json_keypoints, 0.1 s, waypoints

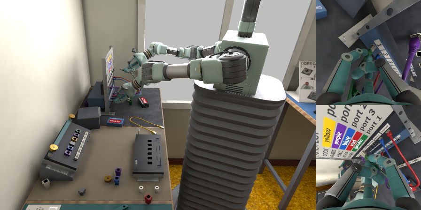R 670 -131 227, 63 59 -51, -38 -33 -86, 15, tips 0 28 100, 8 4 147, -9 5 147. L 674 -5 67, 69 33 -64, 63 16 76, 16, tips 0 -28 100, 10 -4 147, -8 -3 146. Base. Camera 41 1024 697, 29 -83 -48, -93 -35 5
{"right": {"points": [593.5, -201.1, 287.9, 676.3, -124.9, 242.4, 662.8, -136.5, 212.0], "thumb": [0.0, 27.7, 100.0], "index": [8.2, 4.3, 146.5], "middle": [-8.8, 4.6, 146.7]}, "left": {"points": [590.5, -44.4, 143.6, 685.0, -2.2, 80.4, 662.7, -7.7, 53.3], "thumb": [0.0, -27.8, 100.4], "index": [10.1, -3.8, 147.1], "middle": [-8.4, -2.8, 146.4]}, "base": [0.0, 0.0, 0.000]}

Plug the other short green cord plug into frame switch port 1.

{"right": {"points": [594.6, -201.6, 287.4, 677.3, -125.1, 242.1, 662.7, -137.2, 210.3], "thumb": [0.0, 27.7, 99.4], "index": [-11.4, 3.3, 136.2], "middle": [11.0, 2.8, 136.3]}, "left": {"points": [587.7, -44.4, 143.8, 677.5, -3.2, 74.9, 664.3, -6.7, 58.8], "thumb": [0.0, -27.6, 100.6], "index": [1.1, -1.8, 143.1], "middle": [0.3, -1.8, 142.4]}, "base": [0.1, 0.0, -0.001]}
